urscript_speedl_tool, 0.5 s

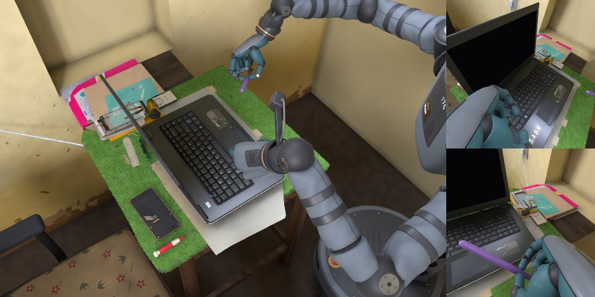R 63 829 847, 8 84 -54, -96 20 17, 1, tips 18 35 106, 19 55 108, 6 46 63, -10 42 56, -22 42 51. L 74 744 549, 28 73 63, 95 -32 -4, 12, tips 18 -28 107, 18 -66 108, 6 -44 74, -10 -40 66, -21 -39 60. Camera 959, 0 80 59, 100 0 0

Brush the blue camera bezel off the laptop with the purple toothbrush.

speedl(in_tool([0.113, -0.078, 0.041, 0.15, 0.61, 0.27]), a=5) # right
rq_move(254) # right
set_thumb([0.001, -0.001, 0.002]) # right
set_index([0.001, -0.002, -0.001]) # right
set_middle([0.000, 0.000, 0.000]) # right
set_ring([0.000, 0.000, 0.000]) # right
set_little([0.000, 0.000, 0.000]) # right
speedl(in_tool([0.010, 0.025, 0.056, -0.22, 0.54, -0.19]), a=5) # left
rq_move(222) # left
set_thumb([0.000, 0.000, 0.000]) # left
set_index([0.000, 0.000, 0.000]) # left
set_middle([0.000, 0.000, 0.000]) # left
set_ring([0.000, 0.000, 0.000]) # left
set_little([0.000, 0.000, 0.000]) # left
